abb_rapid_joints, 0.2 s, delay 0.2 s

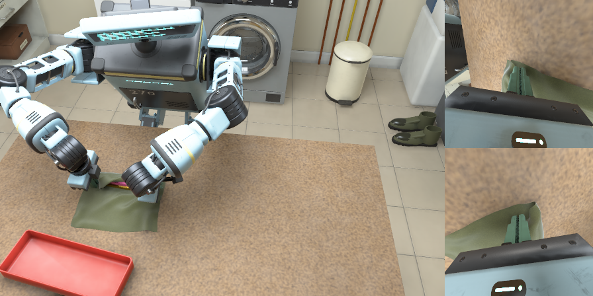R joints 142 22 -111 85 122 -86 -31, 515 -110 17, -29 1 -96, -95 5 29, 3. L joints 142 11 -121 67 142 -99 -47, 505 96 27, -59 2 -80, 80 -3 -59, 2. Torso joints 278. Base. Camera 1291 380 995, -71 -8 -70, -12 99 1
T_ROB_R: MoveAbsJ [141.9,22.4,-111.4,85.4,122.1,-85.9,-31.3], vmax, fine, tool0;
T_ROB_R: g_MoveTo 3.4;
T_ROB_L: MoveAbsJ [141.6,11.0,-121.0,66.8,142.3,-99.2,-47.2], vmax, fine, tool0;
T_ROB_L: g_MoveTo 1.6;
Set_torso [277.8];
Set_base [0.0,0.0,0.0];

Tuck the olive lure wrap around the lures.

T_ROB_R: MoveAbsJ [142.6,23.1,-110.8,84.8,122.4,-87.5,-32.1], vmax, fine, tool0;
T_ROB_R: g_MoveTo 6.8;
T_ROB_L: MoveAbsJ [142.6,11.3,-120.1,66.4,142.5,-100.8,-46.8], vmax, fine, tool0;
T_ROB_L: g_MoveTo 0.0;
